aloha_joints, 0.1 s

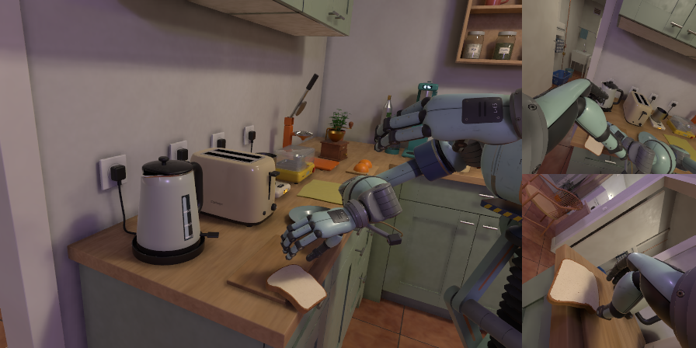R joints 41 40 -55 128 -4 -86 41, 559 -175 66, 48 -32 -82, 87 27 41, 56, tips 15 11 124, 21 82 126, 4 82 125, -12 83 122. L joints 64 28 -25 115 82 -77 63, 478 19 364, -25 -79 -56, -92 38 -13, 96, tips 15 12 123, 21 -106 124, 4 -106 125, -13 -107 122. Torso joints 424. Camera 870 424 446, -31 -91 -29, -95 31 6
[1.124, 0.491, -0.434, 2.012, 1.438, -1.346, 1.106, 1.00, 0.015, 0.012, 0.123, 0.021, -0.106, 0.124, 0.004, -0.106, 0.125, -0.013, -0.107, 0.122, 0.719, 0.699, -0.967, 2.227, -0.063, -1.506, 0.710, 0.58, 0.015, 0.011, 0.124, 0.021, 0.082, 0.126, 0.004, 0.082, 0.125, -0.012, 0.083, 0.122, 0.424]

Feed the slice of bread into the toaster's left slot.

[1.124, 0.491, -0.434, 2.012, 1.438, -1.346, 1.107, 1.00, 0.015, 0.012, 0.123, 0.021, -0.106, 0.124, 0.004, -0.106, 0.125, -0.013, -0.107, 0.122, 0.611, 0.678, -1.020, 2.272, -0.344, -1.509, 0.832, 0.59, 0.015, 0.011, 0.124, 0.021, 0.082, 0.126, 0.004, 0.083, 0.125, -0.012, 0.083, 0.122, 0.424]
